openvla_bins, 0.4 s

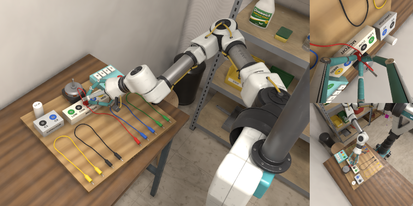R -268 -20 1187, -77 21 60, -55 -69 -47, 10, tips 0 -21 199, 7 2 197, -6 2 197. Camera 1807, 13 -66 -74

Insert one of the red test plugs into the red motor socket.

131 126 125 128 128 128 45 128 130 128 150 140 135 104 141 136
